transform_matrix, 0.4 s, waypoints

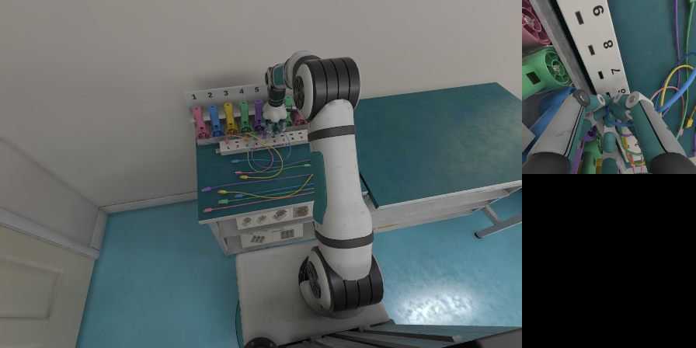R 690 0 70, -1 0 -100, -33 94 0, 10, tips 0 -15 145, 10 -3 142, 7 9 143, -7 11 144, -10 -3 143. Base. Head -10 56. Camera 13 175 756, 55 -10 -83, -17 -99 0
matrix: -0.944 -0.329 -0.006 0.690 -0.329 0.944 0.003 0.000 0.005 0.005 -1.000 0.070; gripper: 0.010; thumb: 0.000 -0.015 0.145; index: 0.010 -0.003 0.142; middle: 0.007 0.009 0.143; ring: -0.007 0.011 0.144; little: -0.010 -0.003 0.143
base: 0.000 0.000 0.000
head: -0.172 0.973

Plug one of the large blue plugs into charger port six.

matrix: -0.944 -0.329 0.003 0.690 -0.329 0.944 0.003 0.000 -0.004 0.002 -1.000 0.070; gripper: 0.000; thumb: 0.000 -0.002 0.138; index: -0.002 0.001 0.134; middle: -0.001 -0.002 0.134; ring: 0.002 -0.003 0.134; little: 0.004 0.001 0.134
base: 0.000 -0.001 0.000
